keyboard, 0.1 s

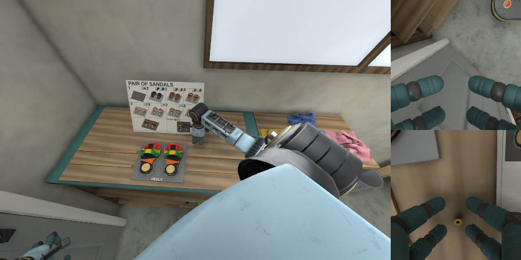R 20 668 433, 2 100 0, 18 0 98, 21, tips 18 -19 131, 19 18 131, -19 19 131, -19 -19 131. L -428 603 -54, -11 98 13, 63 17 -76, 22, tips 19 19 109, 19 -19 109, -19 -19 109, -19 19 109. Base. Head -40 53. Camera 1565, 0 80 60, 100 0 0

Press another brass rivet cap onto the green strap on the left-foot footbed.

R> f4 s1 L> x1
